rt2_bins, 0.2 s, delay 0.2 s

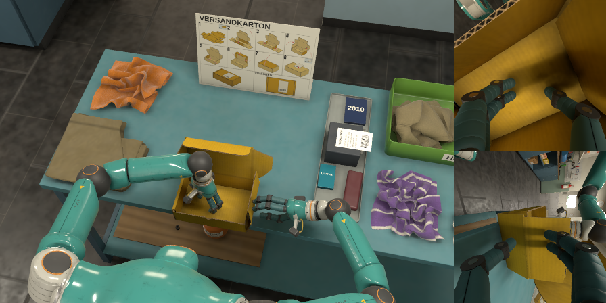R 427 -164 890, -2 94 -33, -1 33 94, 47, tips 0 -32 145, 12 30 146, -12 35 147. L 458 21 820, 0 0 -100, 53 85 0, 46, tips 0 32 145, 12 -32 147, -12 -31 147. Base. Camera -241 -281 2287, 52 16 -84, 22 -97 -5

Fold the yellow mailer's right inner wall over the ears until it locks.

0 129 137 128 107 128 127 157 128 128 128 128 128 128 128 127 128 128 128 128 128 128 128 142 128 128 128 128 128 128 128 128 128 128 128 128
